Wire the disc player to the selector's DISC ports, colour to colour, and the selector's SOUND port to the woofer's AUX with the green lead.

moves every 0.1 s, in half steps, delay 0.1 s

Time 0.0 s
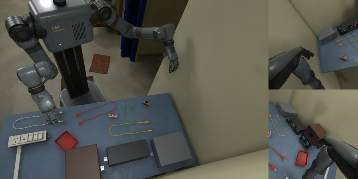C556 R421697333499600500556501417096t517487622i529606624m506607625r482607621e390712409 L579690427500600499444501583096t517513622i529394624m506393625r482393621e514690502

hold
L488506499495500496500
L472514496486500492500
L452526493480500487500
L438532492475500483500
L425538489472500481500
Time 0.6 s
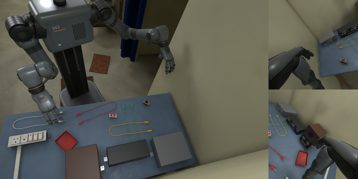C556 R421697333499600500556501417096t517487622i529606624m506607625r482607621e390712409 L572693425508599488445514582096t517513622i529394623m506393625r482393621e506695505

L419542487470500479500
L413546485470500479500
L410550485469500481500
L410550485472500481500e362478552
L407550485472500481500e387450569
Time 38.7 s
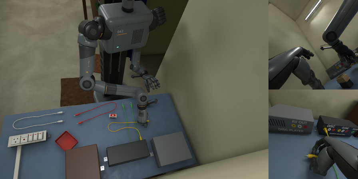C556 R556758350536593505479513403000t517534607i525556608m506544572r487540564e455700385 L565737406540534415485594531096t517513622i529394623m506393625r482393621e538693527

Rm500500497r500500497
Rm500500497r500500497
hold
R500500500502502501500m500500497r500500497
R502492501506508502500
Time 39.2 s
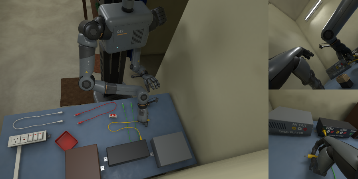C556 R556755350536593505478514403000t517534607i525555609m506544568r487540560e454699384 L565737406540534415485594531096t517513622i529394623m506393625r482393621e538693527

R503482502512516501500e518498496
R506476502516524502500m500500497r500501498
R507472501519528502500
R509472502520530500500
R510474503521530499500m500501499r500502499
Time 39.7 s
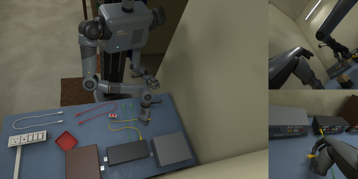C556 R557750350536593510460525412000t517534607i525555609m506544564r487541557e459700384 L565737406540534415485594531096t517513622i529394623m506393625r482393621e538693527

R512478504521530499500
R515480504521530499500
R518482504522532497500e538498504
R519484505521532496500e531492496
R520486503519530495500e524486489
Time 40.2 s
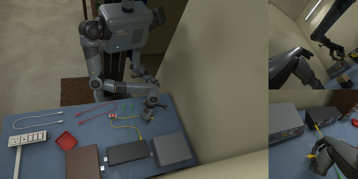C556 R561744352542589518438543434000t517534607i525555609m506545563r486543556e469700387 L565737406540534415485594531096t517513622i529394623m506393625r482393621e538693527

R520490503519530492500e520484488
R522494505520530490500e519486489
R523496503519530489500e518494499
R524498501519530489500
R523502500517530488500t502507497i500494497
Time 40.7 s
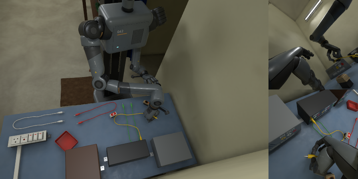C556 R567742353555582519427557462000t517534607i525555609m506545563r486543556e475697385 L565737406540534415485594531096t517513622i529394623m506393625r482393621e538693527

R523504500516530487500
R523506500516530487500t502506497
R521510499514530486500
R521512499514530486500t502507497
R520514498514532483500t502506497
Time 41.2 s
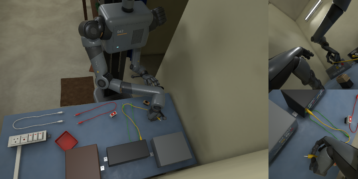C556 R574744353569571513429570492000t517534607i525555609m506545563r486543556e480699390 L565737406540534415485594531096t517513622i529394623m506393625r482393621e538693527

R518514496512532481500
R515518494511530483500
R515516494509528482500e495512516
R512518494508528483500
R511516493507524485500
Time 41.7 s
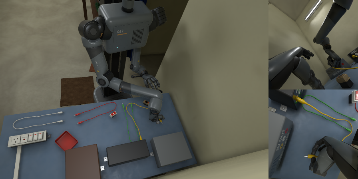C556 R579748351581559498443580518000t517534607i525555609m506545563r486543556e480702395 L565737406540534415485594531096t517513622i529394623m506393625r482393621e538693527

R509516492504518488500
R506516492502514491500
R503510492t501507497i499493496
R502504494501502498500
R502500494
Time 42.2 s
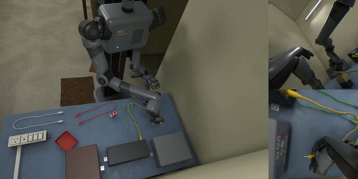C556 R581751348585552489452583528000t517534607i525555609m506545563r486543556e480704398 L565737406540534415485594531096t517513622i529394623m506393625r482393621e538693527

R501500496
hold
hold
hold
R501500488
R501502476503502500500
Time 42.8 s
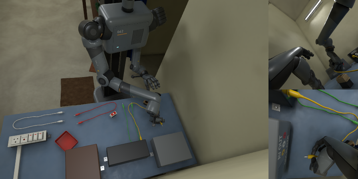C556 R581751348585552489452583528000t516534607i525555609m506545563r486543556e481703398 L565737406540534415485594531096t517513622i529394623m506393625r482393621e538693527

R503502467504502501500e509480472
R504502462504502501500e513476467
R504500460504504501500e518476471
R504500462
R505500471
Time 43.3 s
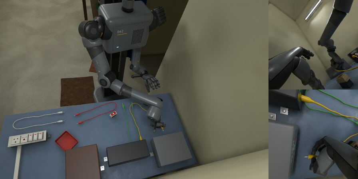C556 R582752339584553489453582532000t516534607i525555609m506545563r486543556e484698391 L565737406540534415485594531096t517513622i529394623m506393625r482393621e538693527

R504500475
R504500482
R503500487
R501500493
hold
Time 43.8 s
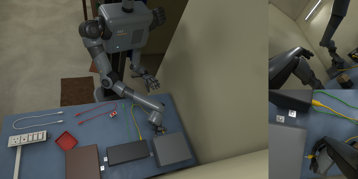C556 R583752333584553489453582532000t516534607i525555609m506545563r486543556e488694388 L565737406540534415485594531096t517513622i529394623m506393625r482393621e538693527

hold
hold
hold
R500502497
R500504497
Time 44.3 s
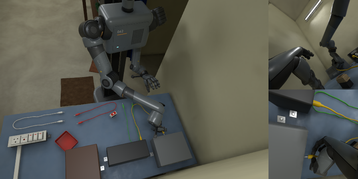C556 R583752333584553489453582532000t516534607i525555609m506545563r486543556e488694388 L565737406540534415485594531096t517513622i529394623m506393625r482393621e538693527

R501502496502500501500
R501500496
R502500494
R502500494
hold
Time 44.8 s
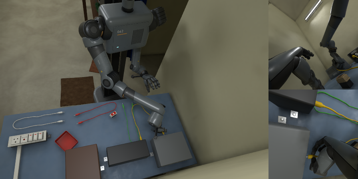C556 R583752332584553490452582533000t516534607i525555609m506545563r486543556e489693387 L565737406540534415485594531096t517513622i529394623m506393625r482393621e538693527

R501500496
R501500496
Rt503508497
Rt503510496i499491495
Rt503511495i499490494
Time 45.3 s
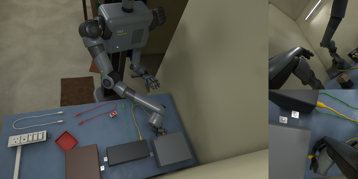C556 R584752331584553490452582533000t515535607i525555609m506545563r486543556e489692386 L565737407540534415485594531096t517513622i529394623m506393625r482393621e538693527

Rt503512494i499488493
Rt504514493i499487492
R500500497t505517491i499484489
R502500494t506520489i499482487
R503498490502502501500i499481487
R504498488504504501500
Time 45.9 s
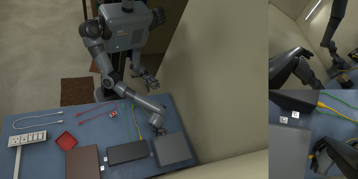C556 R584752331584553490452581533000t514536607i525555609m506545563r486543556e490692386 L565737407540534415485594531096t517513622i529394623m506393625r482393621e538693527

R506496487504504501500e508480483
R504496488506504502500e508478481
R504494485506504502500e512476481
R505494484507504501500
R505494484506504499500
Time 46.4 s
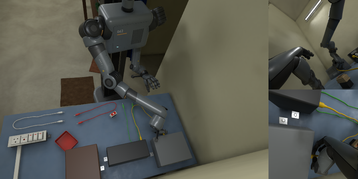C556 R584752329583556490452578540000t513537606i525555609m506545563r486543556e492687383 L565737407540534415485594531096t517513622i529394623m506393625r482393621e538693527

R505496484503504500500
R503498487
hold
R503496490
Ri499480485
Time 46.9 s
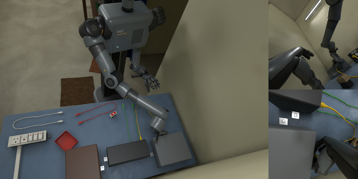C556 R585752328582556489453577543000t513538606i525555609m506545563r486543556e494685382 L565737407540534415485594531096t517513622i529394623m506393625r482393621e538693527

hold
R501496488500498500500
R501496488503492500500
R500496487507490501500
R501494486509498502500e522458482
R504494485506508502500
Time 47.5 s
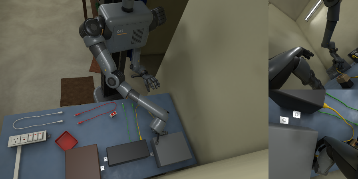C556 R585752328583556495451576543000t513538606i525555609m506545563r486543556e497681381 L565737407540534415485594531096t517513622i529394623m506393625r482393621e538693527

R508494486496516502500
R510496487487520500500e493534528
R507500485480508497500
R504502485477492494500
R500502484490480497500t509516491i499481487e491492483
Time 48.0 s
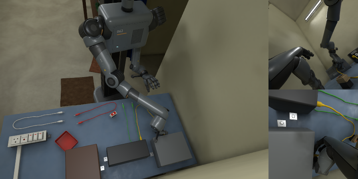C556 R585752327581556484455578544000t511539606i525555609m506545563r486543556e495686384 L565737407540534415486594531096t517513622i529394623m506393625r482393621e538693527

R496498482507478501500
R499496482512492501500
R505496484506508502500e507476485
R506496487502510501500e499488489
Re502490494
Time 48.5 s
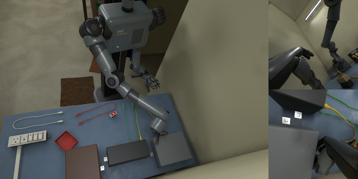C556 R585752327582556491452577541000t511539605i525555609m506545563r486543556e495682380 L565737407540534415485594531096t517513622i529394623m506393625r482393621e538693527

hold
hold
R500498490497498498500t509514492
R499498494494498498500t509513493i499483488
R498498499494496498500i499484489
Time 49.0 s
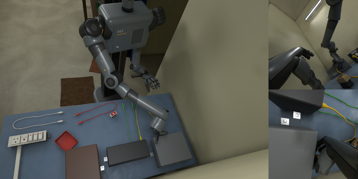C556 R585752327583555489453578542000t511539606i525555609m506545563r486543556e494683380 L565737407540534415485594531096t517513622i529394623m506393625r482393621e538693527

R498500503496496499500t509512493
Rt508512493
Ri499485490
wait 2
Rt504507497i500492496
Rt500500499i500499500
Rt500499500i500501500
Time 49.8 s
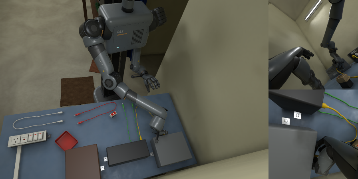C556 R585752327583555489453579539000t512538606i525555609m506545563r486543556e492686381 L565737406540534415485594531096t517513622i529394623m506393625r482393621e538693527

Rt500498500i500502500
Ri500502499
Rt500497500i500503500
Rt503494501i501506500m500499504r500498504
Rt505494501m500498507r500497506
Rt505496501m500498507r500498507
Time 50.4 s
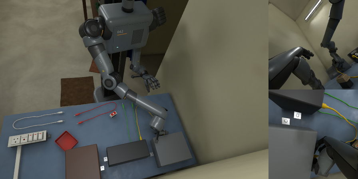C556 R585752327583555489453579539003t512533606i525561609m506544565r487542558e491686381 L565737406540534415485594531096t517513622i529394623m506393625r482393621e538693527

Rt505497501i500501499m500500506r500499506
Rt505497502m500501505r500500505
R499500494500500500500t505497502i500499500
Rt505497502
Rt505497501m500500501
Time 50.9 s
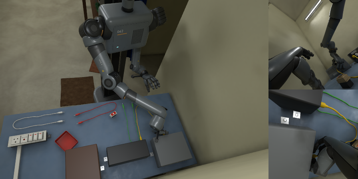C556 R585752328583555490453579538005t516531607i525562609m506544574r487540566e491686381 L565737407540534415485594531096t517513622i529394623m506393625r482393621e538693527

R496498492t505497501
R489494491t505496501
R478488495
R467482507
R462484526e461546530
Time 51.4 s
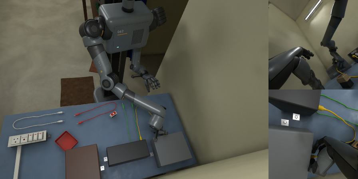C556 R582750328583555489452579538008t520528608i525562609m506544575r487540566e488688381 L565737407540534415485594531096t517513622i529394623m506393625r482393621e538693527

R465486544t499501500e471556556
R470490558t497503500e478556570
R475492564e482550572
R481496556e486538563
R487498543e491524547
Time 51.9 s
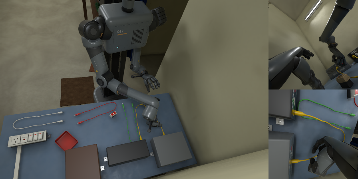C556 R573747342583555489453579538006t518530608i525562609m506544575r487540566e480702394 L565737406540534415485594531096t517513622i529394623m506393625r482393621e538693527

R492500527e495514532
R498500516500500500500
R500500510
hold
R499500502
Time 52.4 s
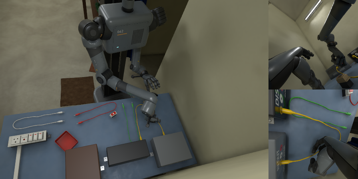C556 R572747347583555489453579538006t518530608i525562609m506544575r487540566e478706402 L565737406540534415485594531096t517513622i529394623m506393625r482393621e538693527

hold
hold
R497492500498490503500t499497500i500503500e494494482
R494484501498478506500i500504500e487488464
R490480503497470508500e490486461
R488478503495466509500
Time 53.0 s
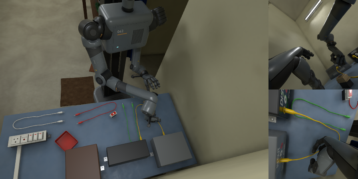C556 R571745348582556495448579534009t517529608i526564609m506544575r487540566e477705399 L565737407540534415485594531096t517513622i529394623m506393625r482393621e538693527

R488478503495464509500
R489478504495464509500
R486478504493464509500e491482463
R483478505493464509500e482478455
R482480504494464508500e479474453
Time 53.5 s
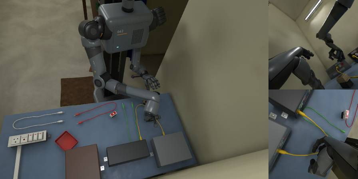C556 R568740350575564518434575510011t517528608i526566609m506544575r487540566e476701390 L565737406540534415485594531096t517513622i529394623m506393625r482393621e538693527

R482482504492464507500e478474457
R482484506492464507500e483480466
R482486506492464507500e487484477
R482486506491464505500e488488483
R481486505489466504500e485490483
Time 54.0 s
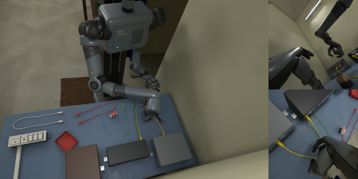C556 R562735351562570536431570482011t517528608i526566609m506544575r487540566e471695380 L565737406540534415485594531096t517513622i529394623m506393625r482393621e538693527

R478488505489466504500
R478488505489464504500
R477490507490464503500
R478492508490464503500
R477494507490464503500
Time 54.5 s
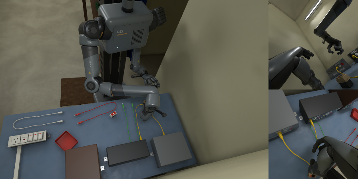C556 R556732353545576546439564454011t517528608i526566609m506544575r487540566e466692376 L565737406540534415485594531096t517513622i529394623m506393625r482393621e538693527

R478494505490464500500
R477496507490466500500
R477498507488466499500
R478498508488464499500
R477498507490464497500
